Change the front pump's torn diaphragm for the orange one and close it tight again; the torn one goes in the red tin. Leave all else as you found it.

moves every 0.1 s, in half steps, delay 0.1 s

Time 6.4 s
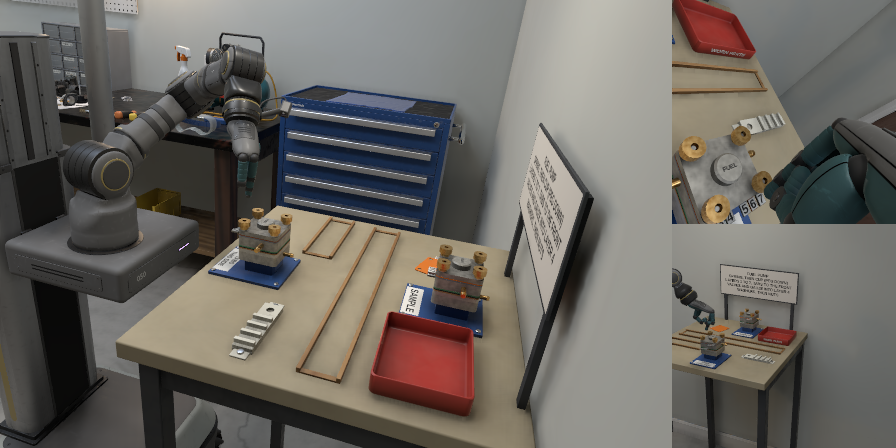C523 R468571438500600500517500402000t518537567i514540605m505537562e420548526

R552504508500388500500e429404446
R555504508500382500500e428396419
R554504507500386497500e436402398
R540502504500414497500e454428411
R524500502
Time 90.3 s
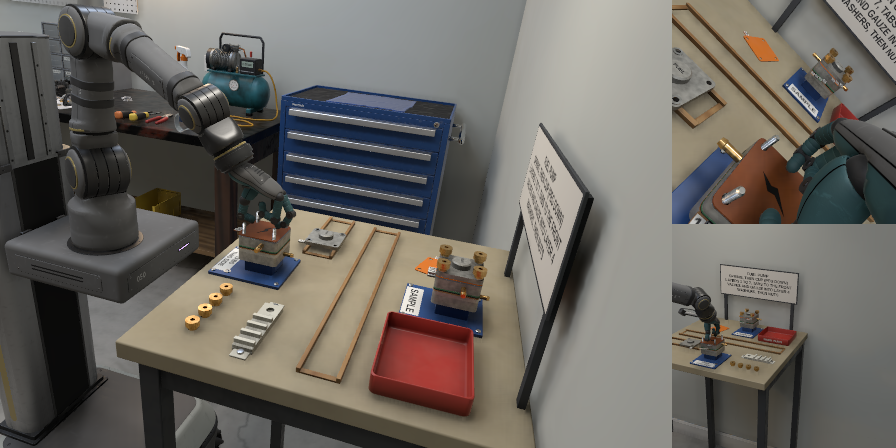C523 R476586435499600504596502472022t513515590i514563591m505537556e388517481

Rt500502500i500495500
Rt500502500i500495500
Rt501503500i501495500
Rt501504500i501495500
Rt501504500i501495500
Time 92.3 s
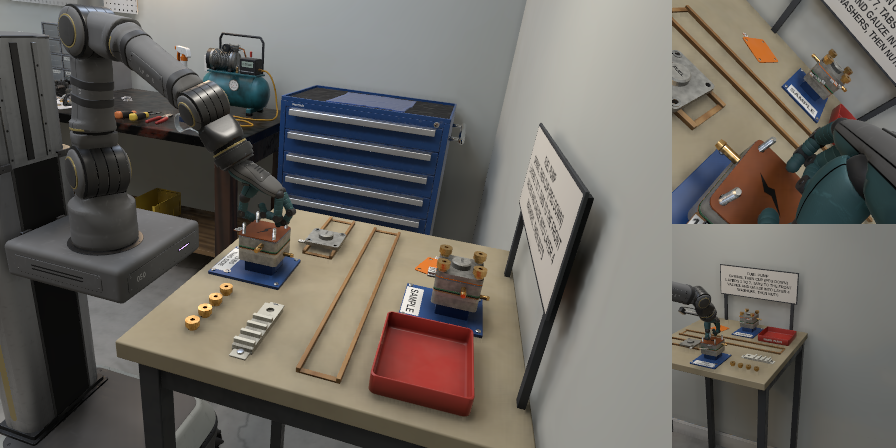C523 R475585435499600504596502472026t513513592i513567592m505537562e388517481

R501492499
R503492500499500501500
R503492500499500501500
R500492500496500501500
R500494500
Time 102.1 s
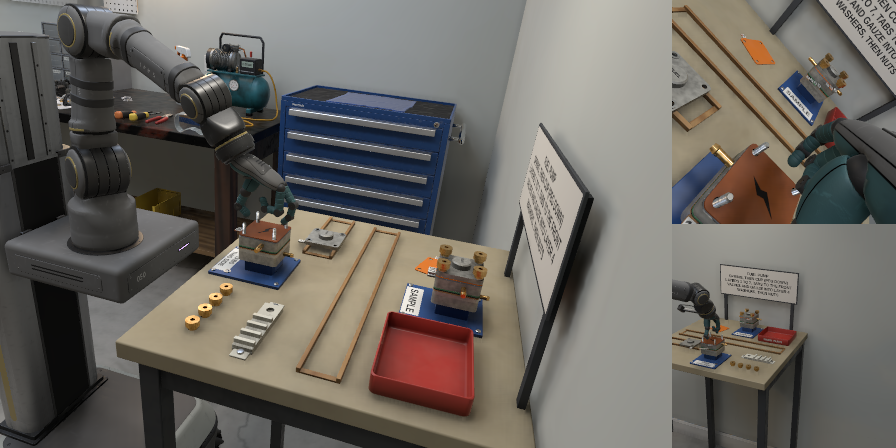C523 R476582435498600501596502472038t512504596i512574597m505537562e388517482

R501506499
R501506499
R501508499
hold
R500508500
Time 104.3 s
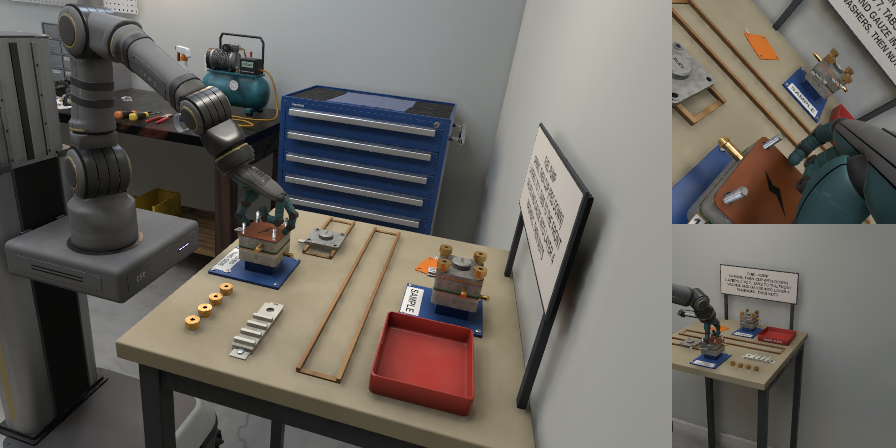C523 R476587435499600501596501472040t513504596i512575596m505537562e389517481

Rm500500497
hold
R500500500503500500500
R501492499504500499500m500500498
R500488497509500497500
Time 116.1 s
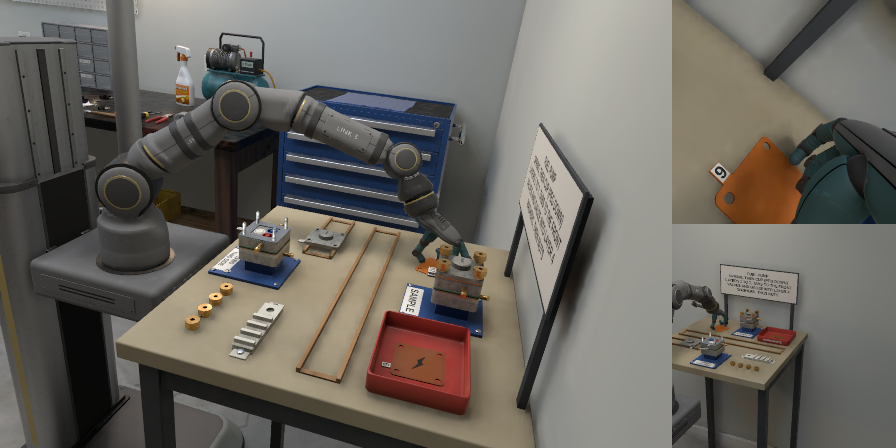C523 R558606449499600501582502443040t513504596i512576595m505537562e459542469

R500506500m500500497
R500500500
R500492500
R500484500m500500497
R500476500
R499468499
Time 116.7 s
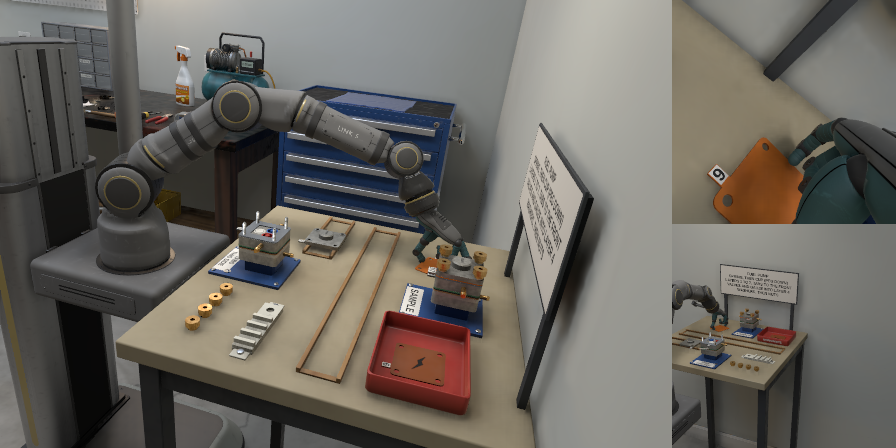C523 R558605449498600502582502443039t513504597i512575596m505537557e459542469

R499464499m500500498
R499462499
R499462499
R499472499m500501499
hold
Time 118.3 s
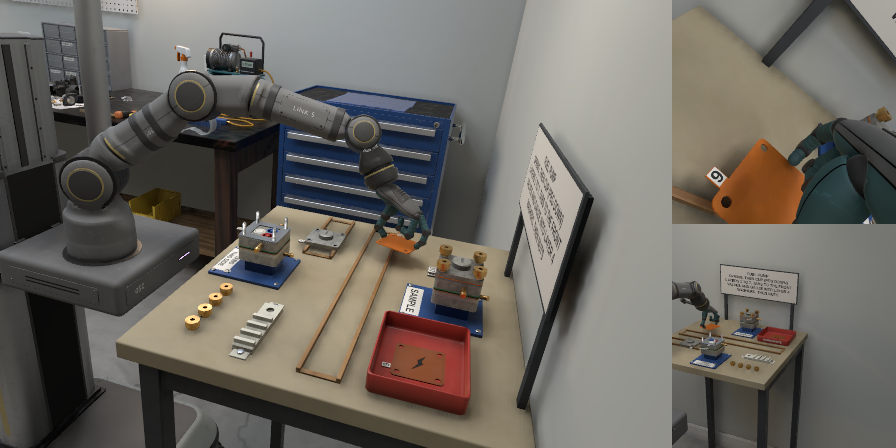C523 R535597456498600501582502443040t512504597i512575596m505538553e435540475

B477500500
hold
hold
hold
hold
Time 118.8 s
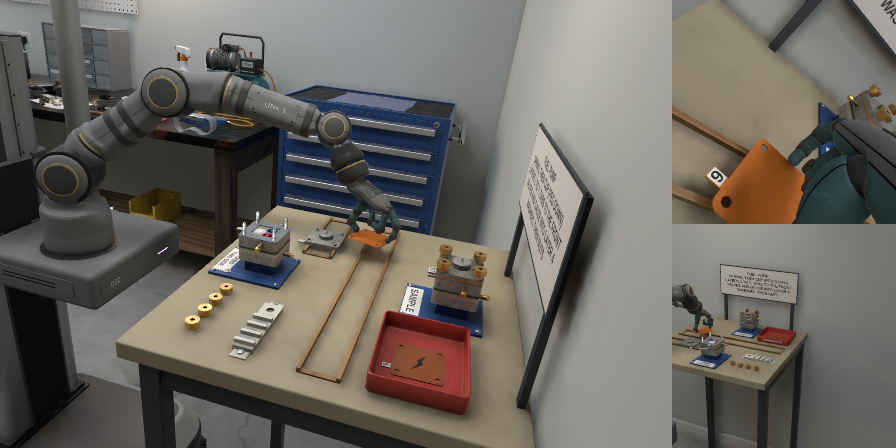C523 R525597459498600501582502443040t512504597i512575596m505538553e425540478

hold
hold
R477476505500482500500
R453452512501458499500
R420422518504422499500
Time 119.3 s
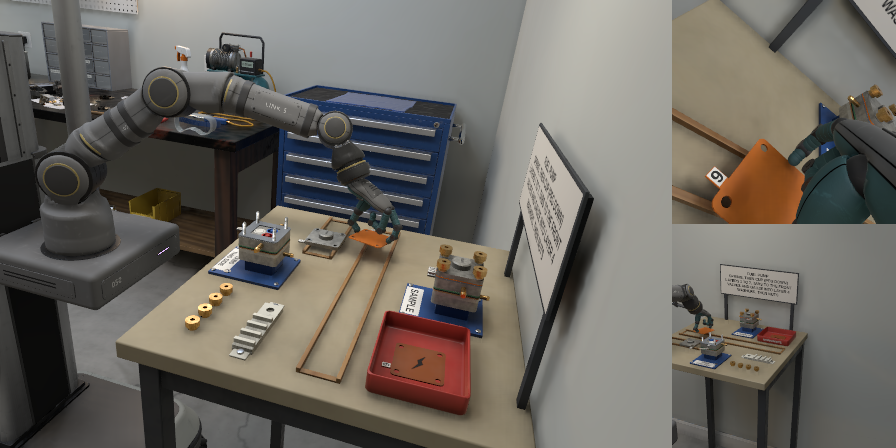C523 R525596459498600501583502444040t512504597i512575596m505538553e425540478

R398406518506392500500
R380406499506372500500
R372416473504360499500
R370442439504356499500
R375464412506354500500
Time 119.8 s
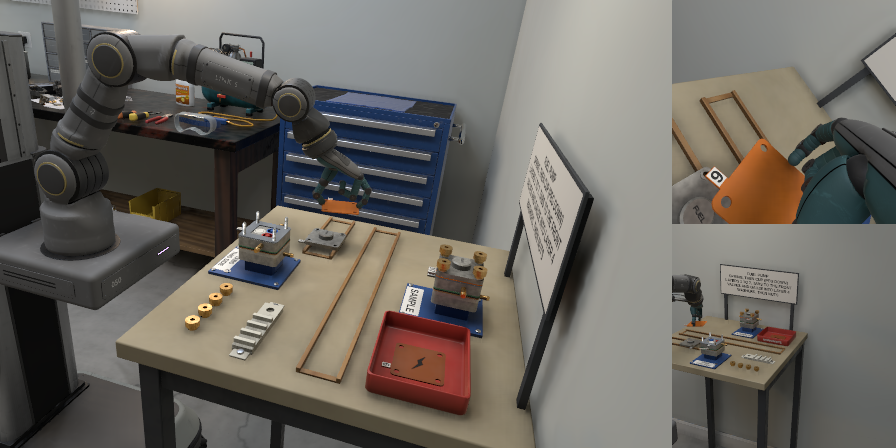C523 R506581460496600502600504508040t512504597i513575596m505538553e405525466

R379482394507354502500
R386492387508360503500
R400508399508380503500
R421520418506408503500
R449520447503444503500
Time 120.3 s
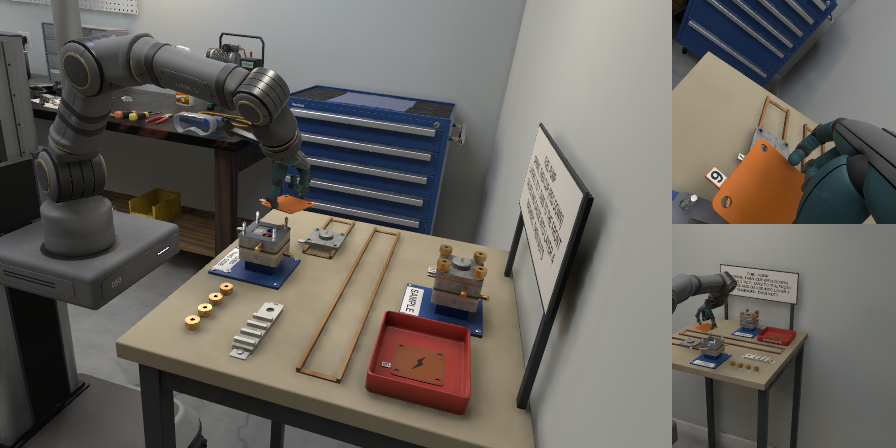C523 R483577442494600500552503585040t512504597i513575596m505538553e404529451

Rt501509499
hold
R497502497501496501500
R499500499
hold
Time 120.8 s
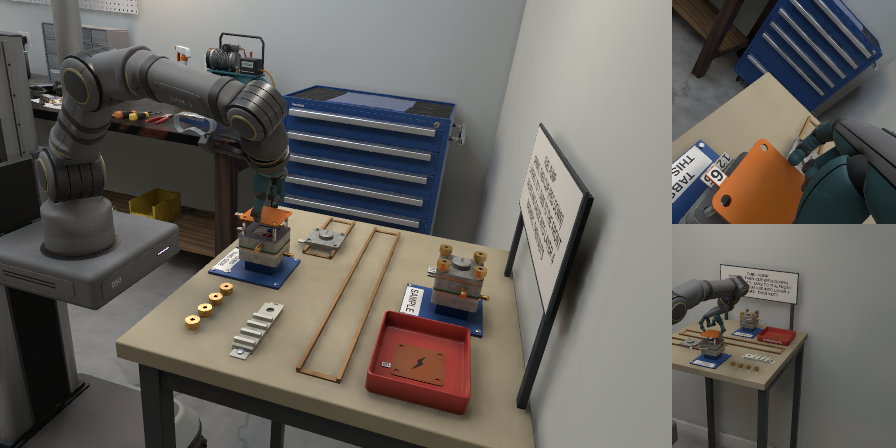C523 R476580435493600500529502596040t513504597i513575596m505538553e406532447

hold
R500504500499498501500
R497506500
R497508500
R497506500500498500500
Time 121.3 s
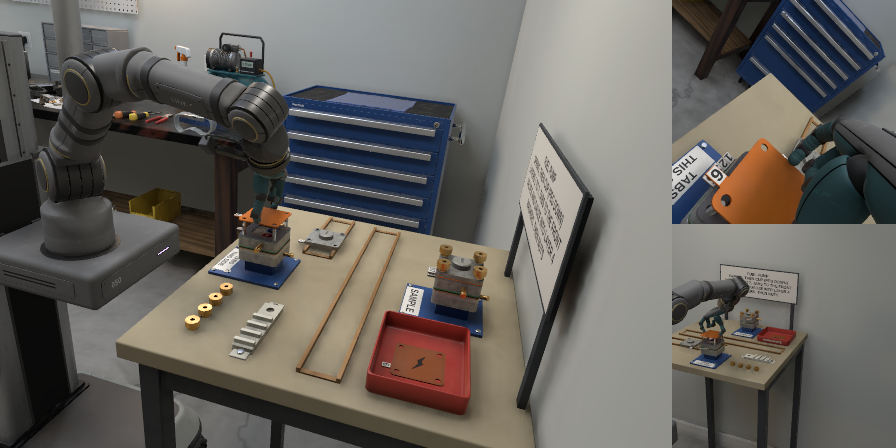C523 R476580435492600499528503596040t513504597i513575596m505538553e406533446

R500506500
R500508500
R500512500
R500516500
R500522500
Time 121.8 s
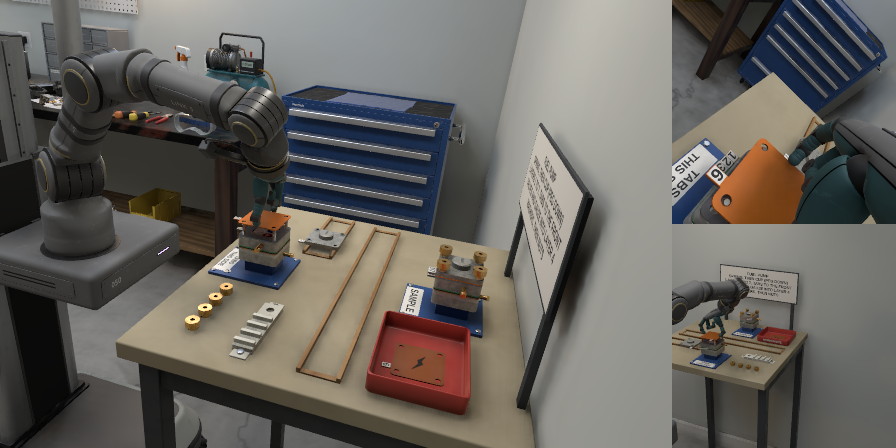C523 R476582435493600499527503596040t513504596i512575596m505538553e406533446

R500528500
R500528500
R499518499
R499512499
hold
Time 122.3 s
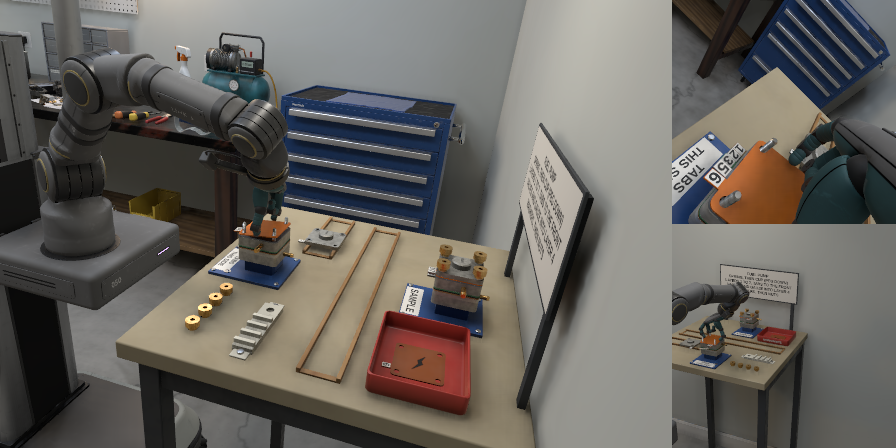C523 R476586435492600499527503596040t513504596i512575595m505538553e406533446

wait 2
Rt500506500i501493500
Rt500502500i500498500
Rt500499501i500501501
Rt500498502i500502502
R500500500t500497503i500503503
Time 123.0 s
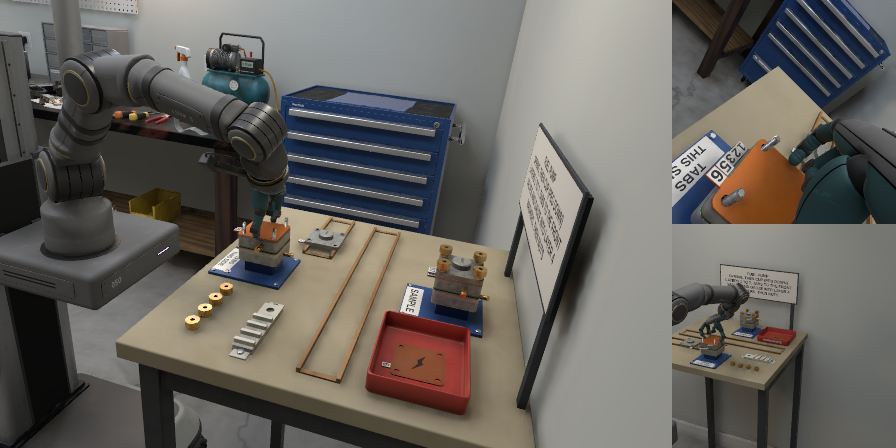C523 R476587435492600499527503596040t513504597i512575596m505538553e406533446

Ri500503504m500499503
Rm500499504
Ri500501503
R500498500t499500501
R500486500
R500474500500504500500t500500501i501499500
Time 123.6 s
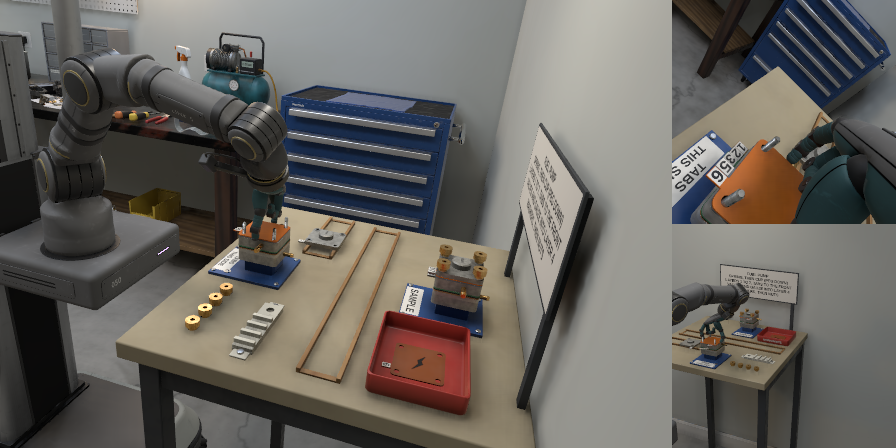C523 R476587435492600499527503596045t513501600i512580601m505537557e406533446

R501466499501528499500
R499468499500556497500t500500499m500500503
R499474499499586496500t500500499i500499499m500500504
R499480499499604496500i500499500m500500504
R499484499497616494500m500500503
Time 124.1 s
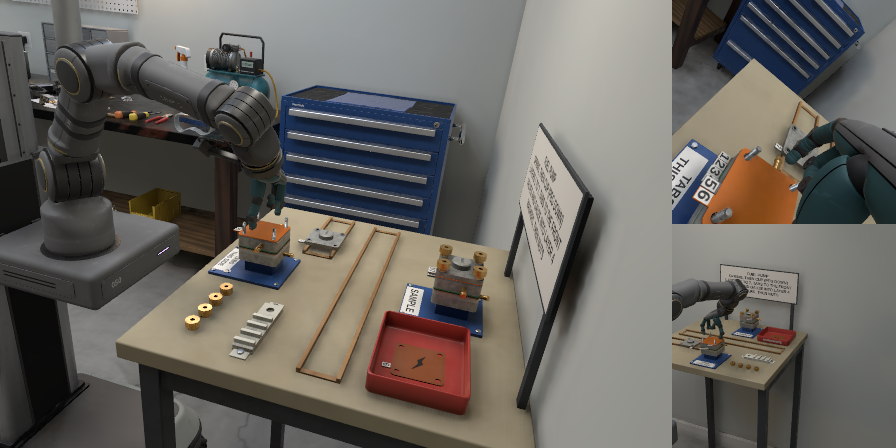C523 R476581435494600501549502587044t512501600i513578601m505536559e401528449

R499486499497620494500
R497486497496622496500
R499486499496622496500
R499486499496622496500
R500486500494616497500
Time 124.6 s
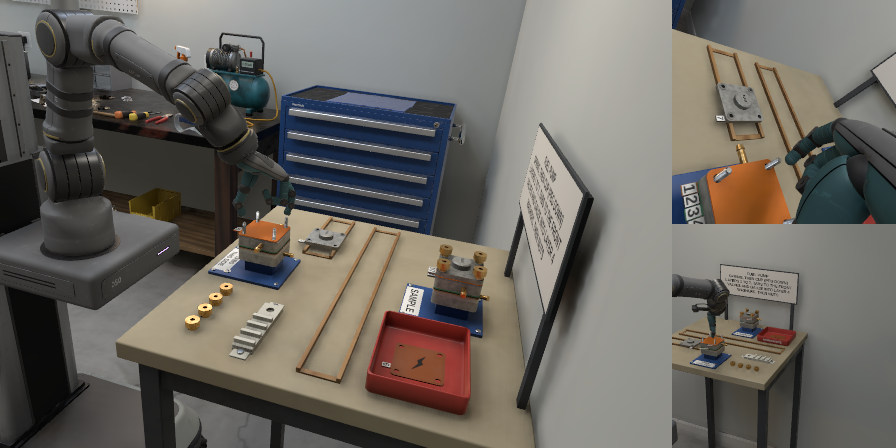C523 R476579435497600502597502525044t513501600i513578601m505536562e387519466

R500488500496584496500
R503492500
hold
R501500499500506500500
hold
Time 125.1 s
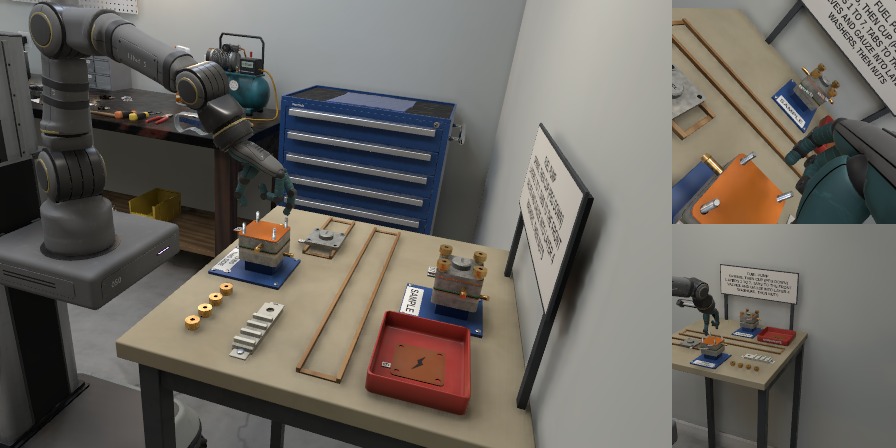C523 R475577435500600500596500473044t513501600i513578601m505536562e380517474

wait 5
R501500499
hold
hold
R494500494500506500500t500505495i500495493
R485500490501514499500t500511491i500489490
R475500485501522499500t500512491i500489491
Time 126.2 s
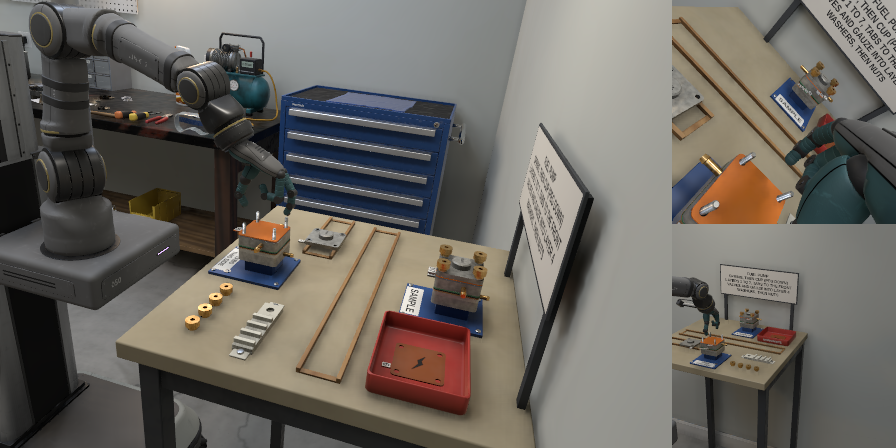C523 R476577435500600500596500472042t513502599i513576600m505536562e380517474

R466500479504528499500t501510495i501490496
R460500475504534499500t501509498i501491499
R454500472506538497500t501505500i501495500
R447500471506542497500i501495500
R444502468506546497500i500496500
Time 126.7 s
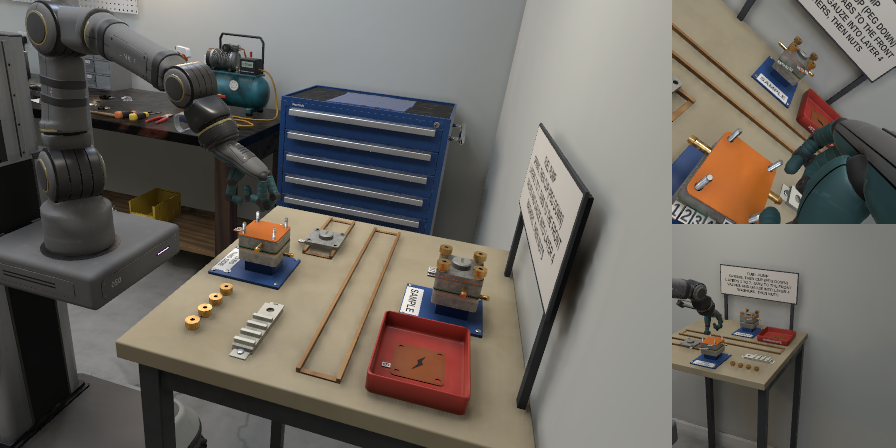C523 R469577432501600502589500454019t513517591i514561592m505536562e376517478

R444508468504548496500
R450520471504546496500t500502500i500498500
R464536479503538497500t500504499
R480552488503530500500t500502499i500498499
R494562497i500499500
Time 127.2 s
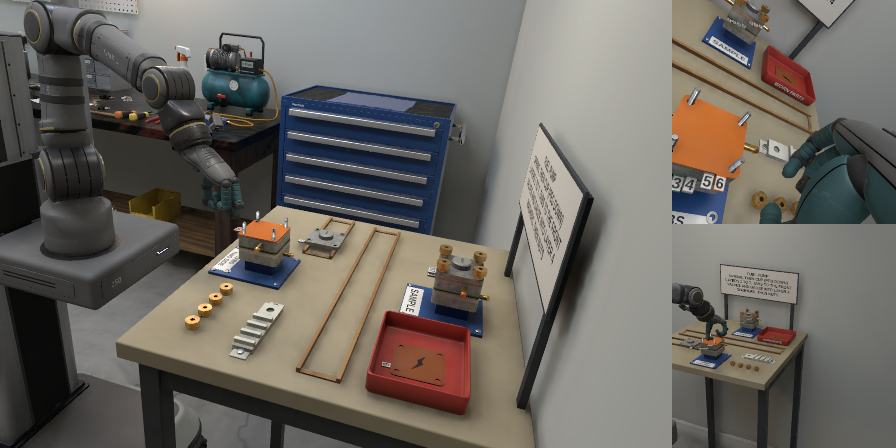C523 R459579426506600505571499430015t514519591i514557592m505536562e372518484

R503566503
R507564504t501503499i501497499m500500499
R508562506t501502500i500501500m500500501
R508554506
R508548506t500500501m500500501
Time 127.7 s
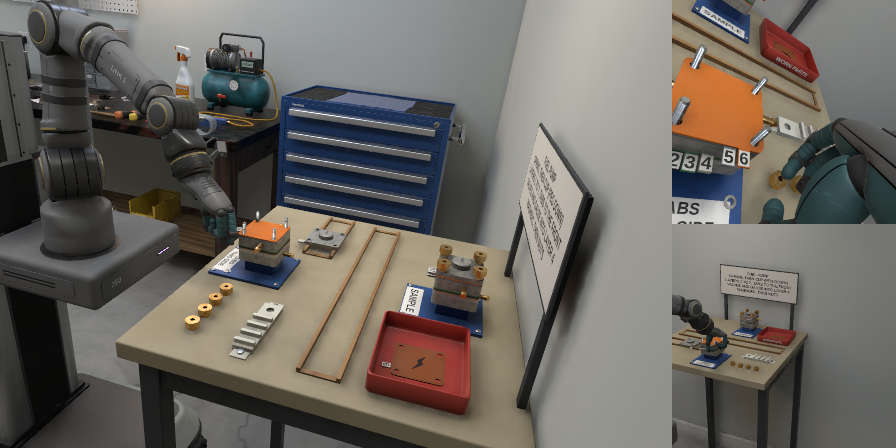C523 R458590426505600505565500424012t514521590i515555591m505536562e375517482

R508540506
R507532504
R504520502
hold
hold
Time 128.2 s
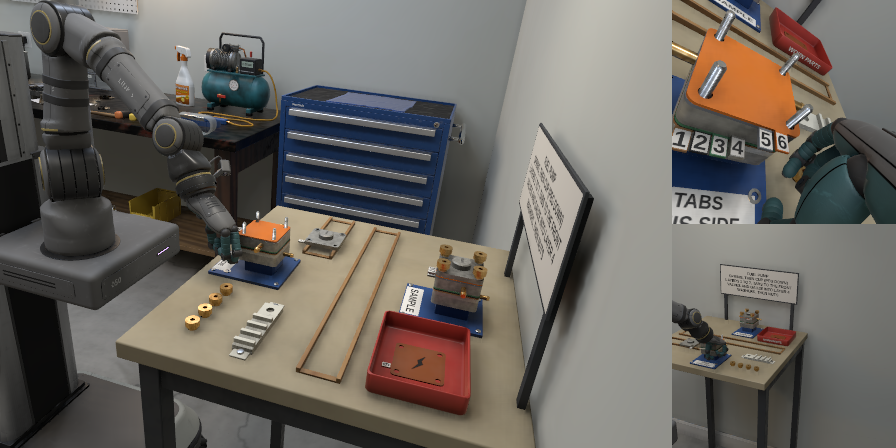C523 R460600428505600505566500424012t514522591i514557591m505536563e378517479

hold
R500500500
hold
R503508500
R507522502
R507532502501502499500
R507534502
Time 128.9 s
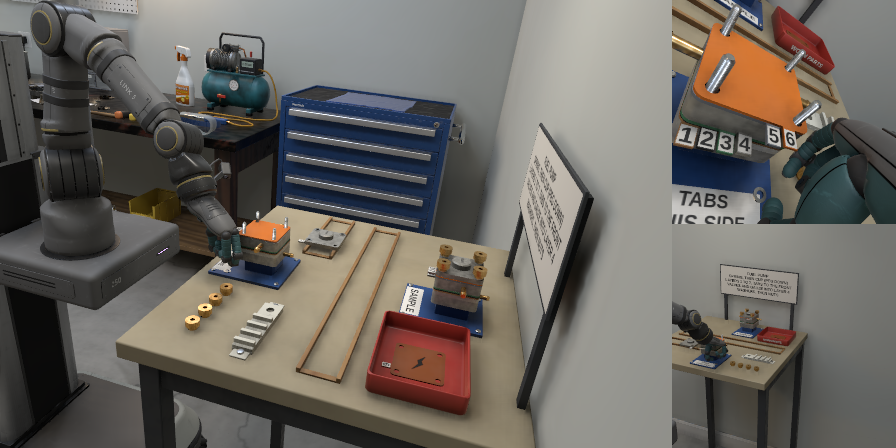C523 R460601428505600505566500424012t514522591i514557591m505536563e379517478

R504528502
hold
hold
hold
hold
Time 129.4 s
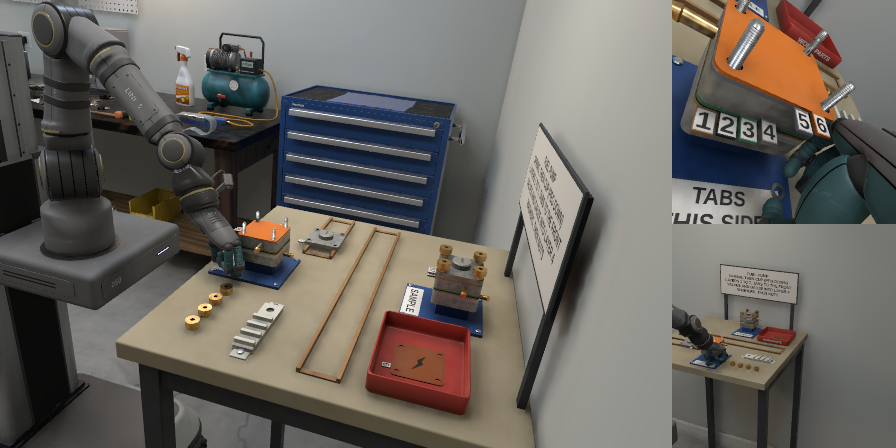C523 R461606428506600506565500424012t514522591i514557591m505536563e381517475

hold
Rt500505500i500495500
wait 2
Ri500495500
Ri500495500
Rt500501500
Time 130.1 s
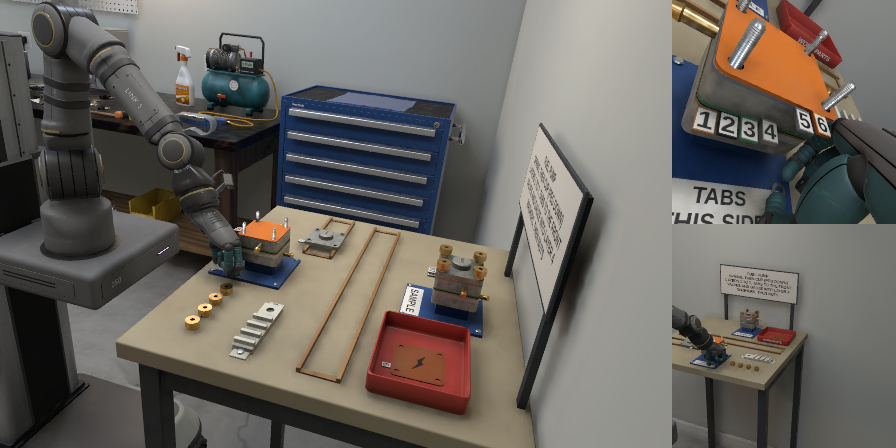C523 R461606428506600506565500424005t514527590i515552591m505536563e381517475

Rt500502500i500495500
Rt500502500i500495500
Rt500499500i500499500
Rt500501499i500498499m500500499
Rt501503498i501497498m500500497
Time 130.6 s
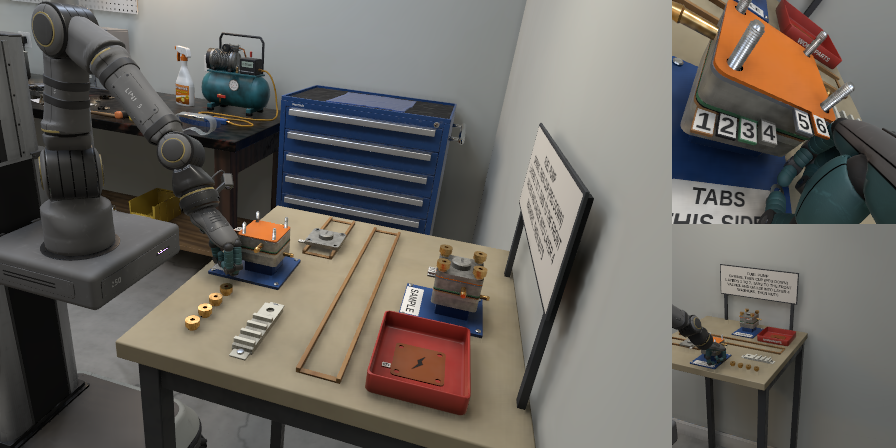C523 R461606428506600505565500424002t514527591i515547592m505536563e381517475

hold
R500498500t501505498i501496498m500500497
R500492500m500500497
R499486499
R499478496m500500497
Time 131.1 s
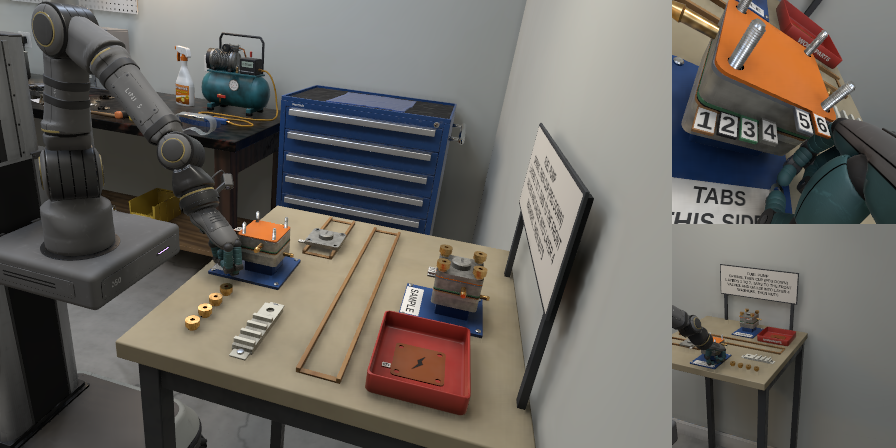C523 R461606428506600505565500424002t515528590i516547592m505536559e381517475

R497476494
R496472493
R496474496m500501498
hold
hold
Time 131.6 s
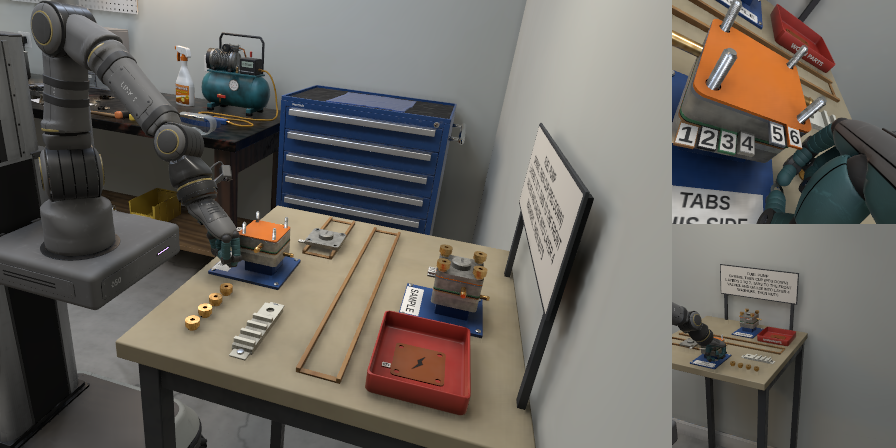C523 R460601428506600505565500424002t515528590i516547592m505537556e379517478

hold
hold
R499468496
R497432494500498500500
R494388494
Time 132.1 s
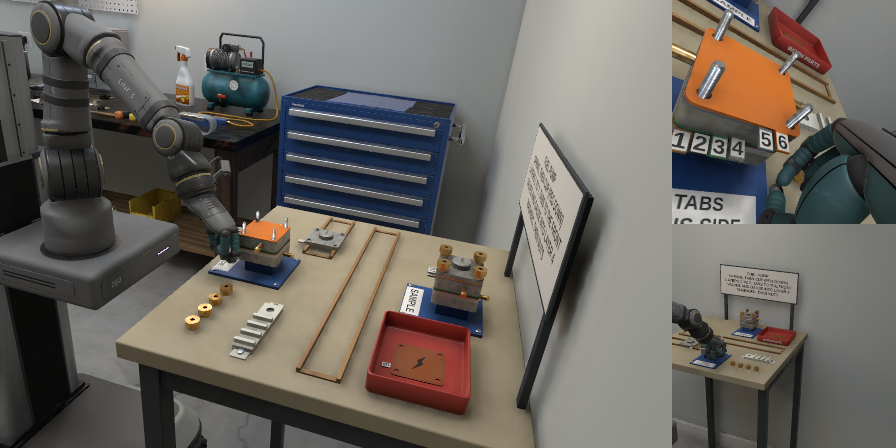C523 R460598427506600505565500424002t515528590i516547592m505537555e378517479

R503368500500492500500
R542390526499472501500
R588432554499450501500
R623472576497432503500
R641492586499422501500
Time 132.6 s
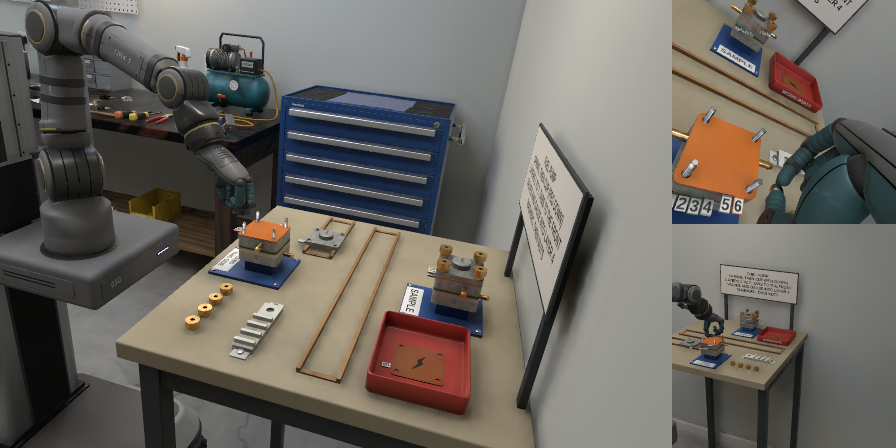C523 R464579430505600505573500432002t515528590i516547592m505537555e374517481

R645498591497418500500
R647502592497418500500
R645512594497418500500e607534415
R641528589499418499500
R619564575499418499500
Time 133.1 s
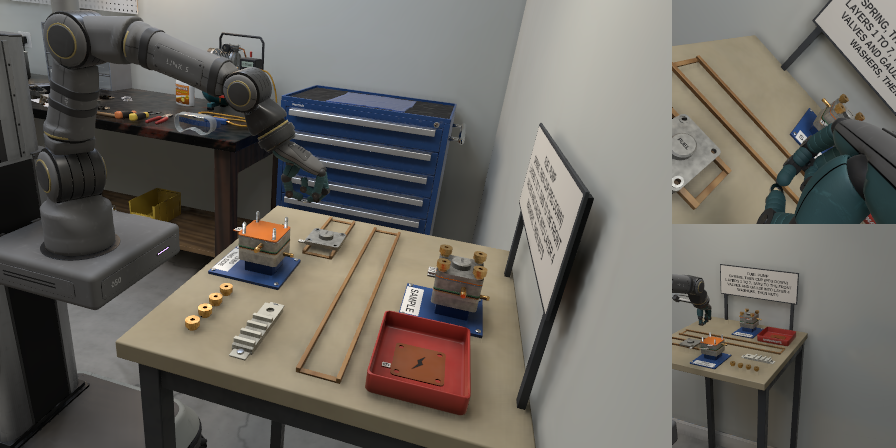C523 R492578447500600505598501479002t515528590i516547592m505537555e390519467

R588600554500422497500
R553618532500436497500
R525612515500454497500
R510576504500474497500
R501542501
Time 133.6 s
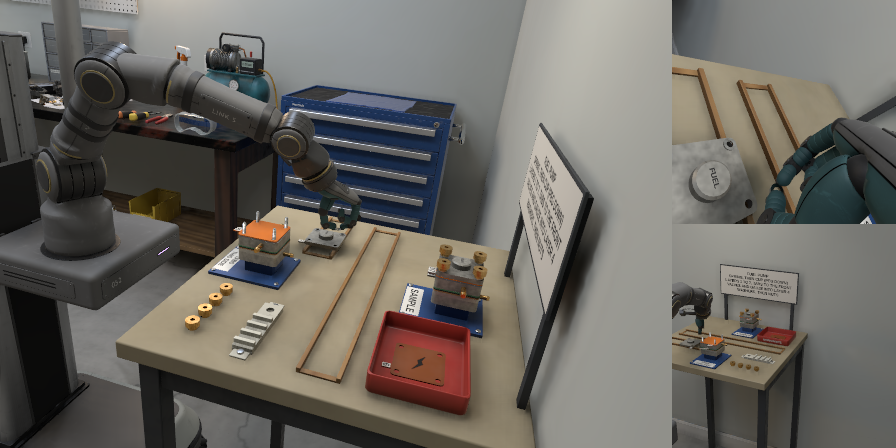C523 R509595458498600503596501527002t515528590i516547592m505537555e409531452

hold
hold
hold
hold
R497506500
R494514500
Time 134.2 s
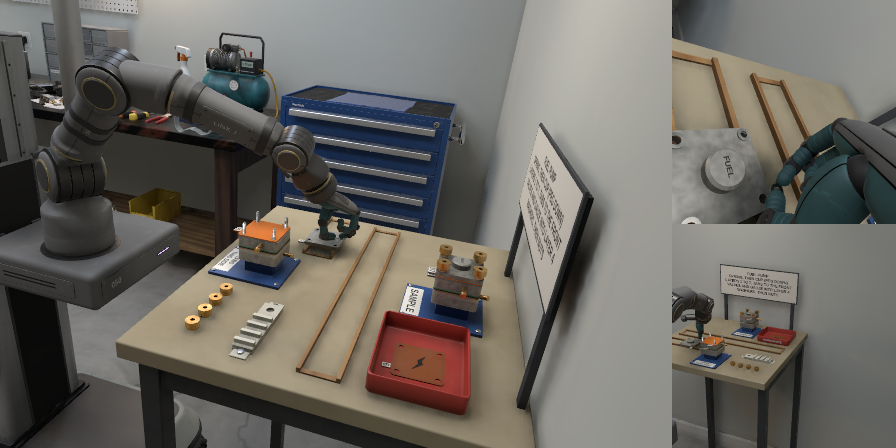C523 R509600458499600503595500532002t515528590i516547592m505537555e410533450

R494518500
R494518500
hold
hold
hold
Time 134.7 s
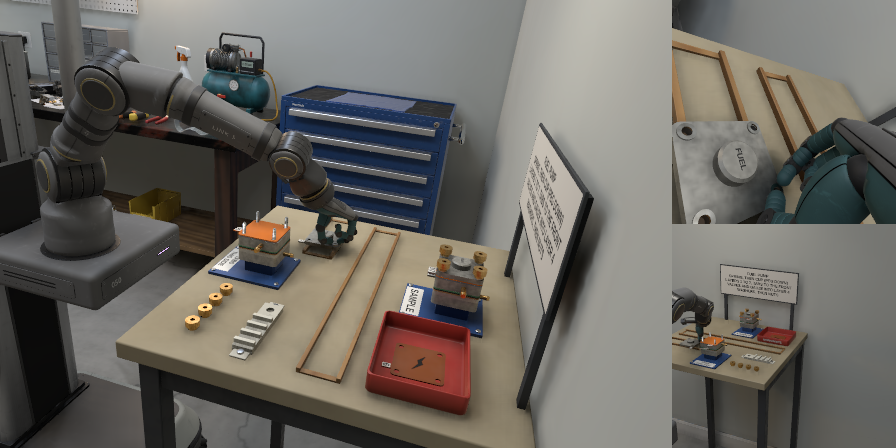C523 R508603458499600503595500532002t515528590i516547592m505537555e410533449

hold
R501500499
R501502499
hold
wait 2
Rt500503499
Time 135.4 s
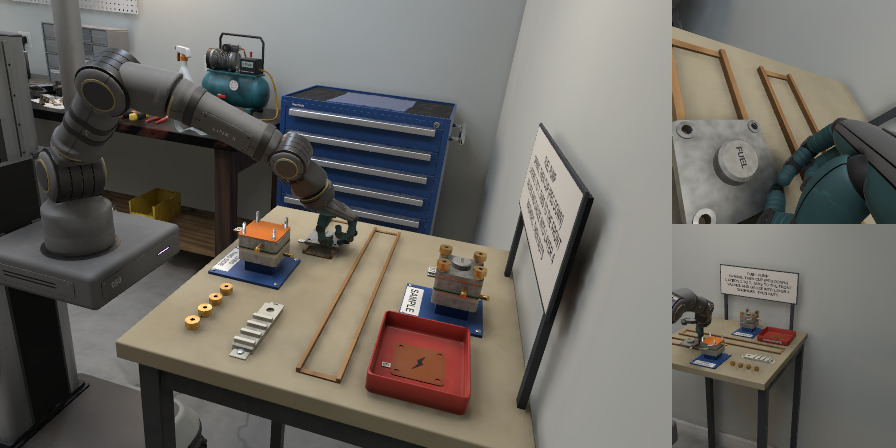C523 R508604458499600503595500532002t515528590i516547592m505537555e410534449

Rt500501500i500499500
Rt500499500i500501500
Rt500498500i500502500
Rt500497500i500503500
Rt500497500i500503500
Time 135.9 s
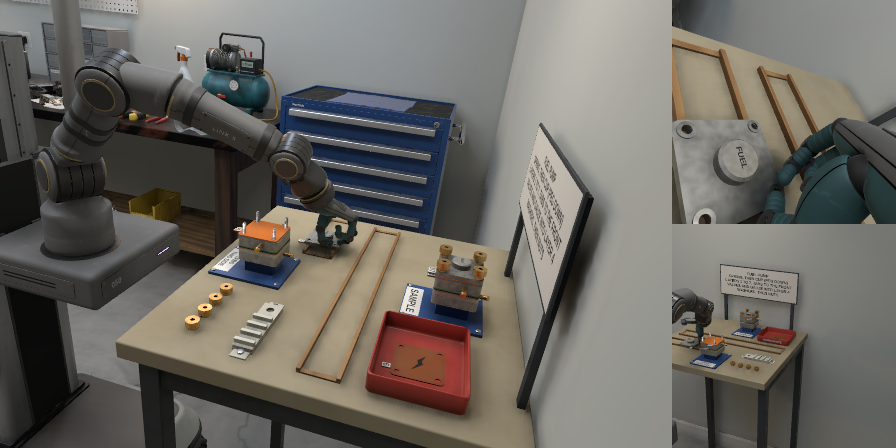C523 R508604458499600503595500532004t515526591i516549592m505537555e410534449

Rt500495500i499507500m500500501
Rm500499504
Rt500498500m500499506
Rt500501500i499503500m500499506
R501496499i500501500
R500484500500504500500m500500502
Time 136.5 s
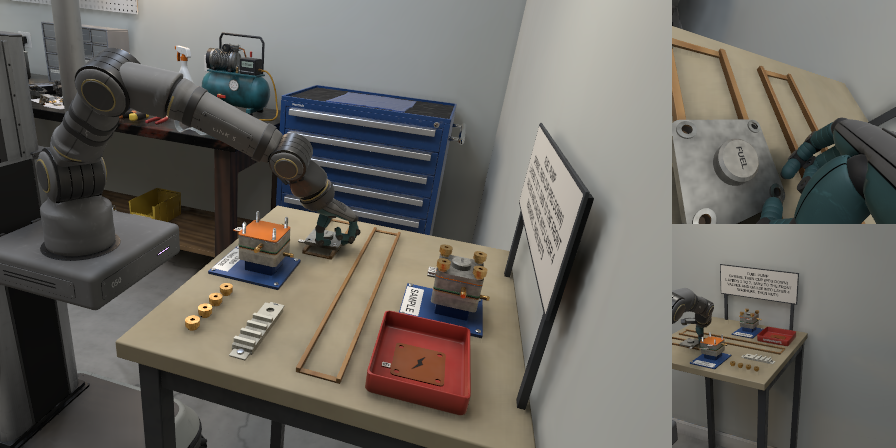C523 R508604458499600503595500532011t515522591i515556592m505536560e410534449

R500468503500512500500
R491454514497540500500
R484450529494570500500m500500501
R472460549494590500500
R466472557494594500500
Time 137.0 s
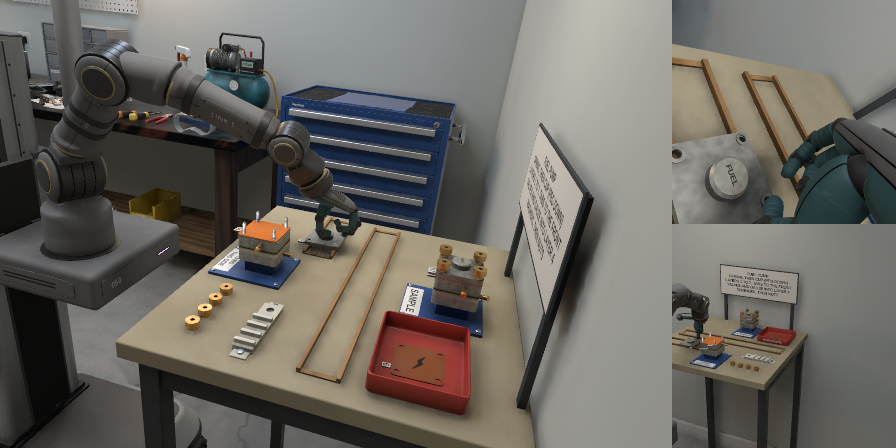C523 R508599459499600503598500522010t515523590i515556592m505536562e407529456

R474482545497570497500
hold
R494494508
hold
R500500500500502500500
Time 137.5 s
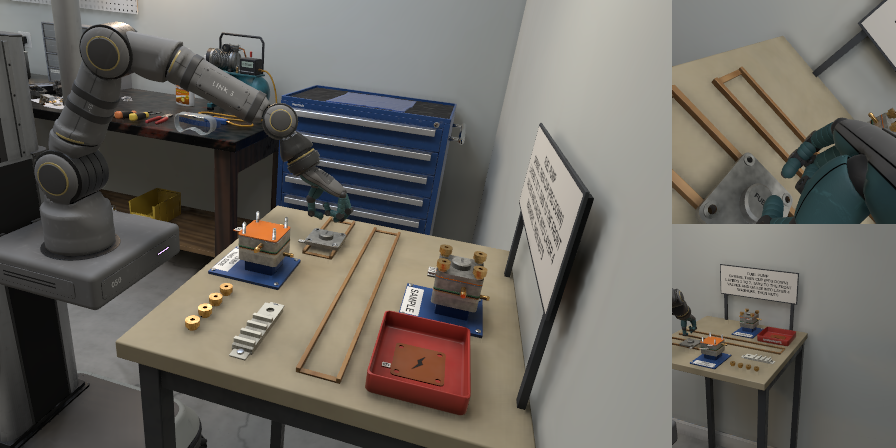C523 R503595467500600500596500474010t515524590i515556592m505536562e402523471

hold
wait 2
Rt500499501i499501502
Rt500494507i499507508m499501509
Rt500482513i500520513m498512529
Rt500473513i501527511m498531540
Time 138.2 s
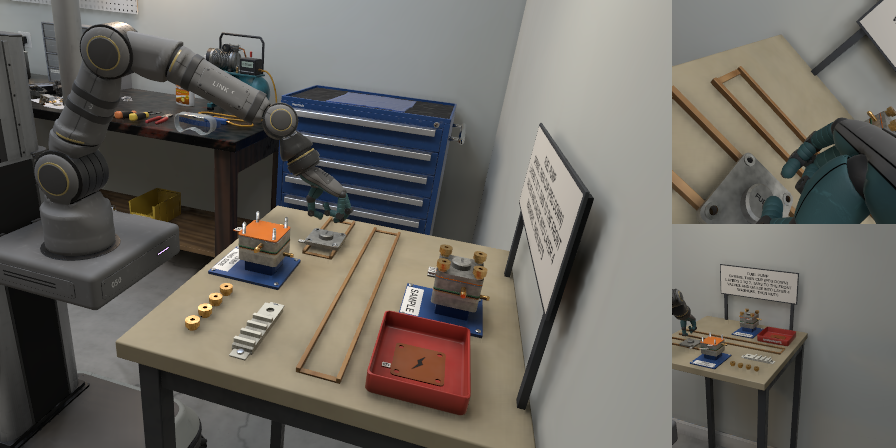C523 R503595468500600500596500473012t515522592i514558594m505536564e402523471

Rt500471507i503524505m499549534
Rt498481500i504513500m500540516
Rt498491498i503506499m500528503
Rm500512499
hold
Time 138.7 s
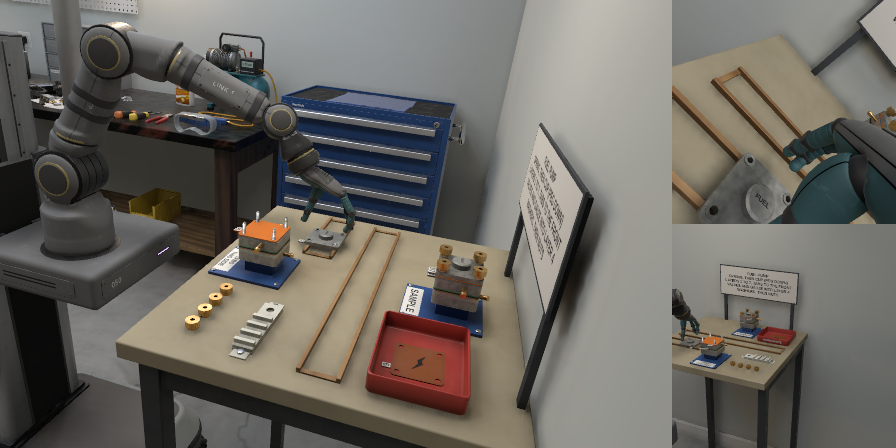C523 R503595468500600500596500473081t514490603i517587605m504583605e402523471

Rm500503500
hold
hold
R500518500t500502501i500499501m500497500
R500536500m500497500
R500546500
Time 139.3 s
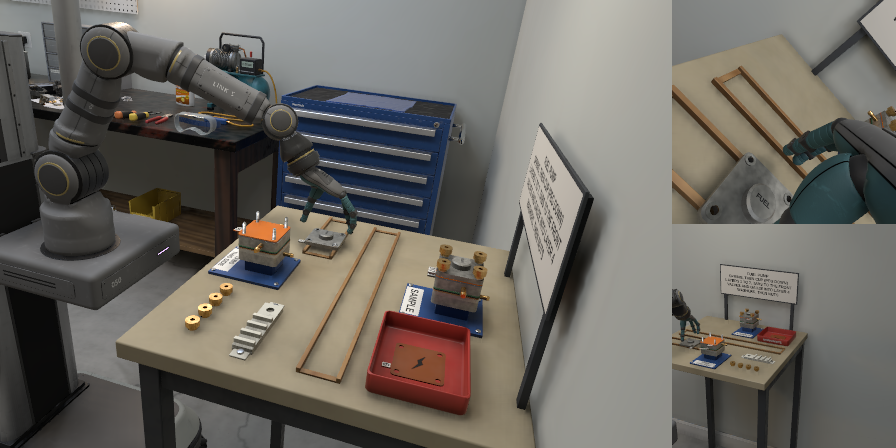C523 R503596468500600500596500473081t513490603i518588605m503589605e402523471

R500540497
R500526497
hold
hold
hold
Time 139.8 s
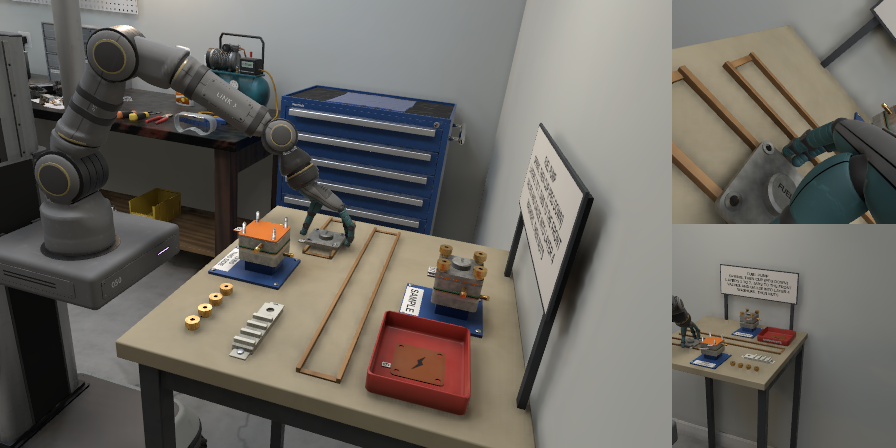C523 R503602468500600500596500473081t513492604i518587605m503587605e405524471

hold
R499500499t500507501i500493501m500495500
hold
Rt500506500i500494500m500495500
Rt500503500i500496500m500495500
Rt500503500i500502500m500495500
Rt500504500m500495500
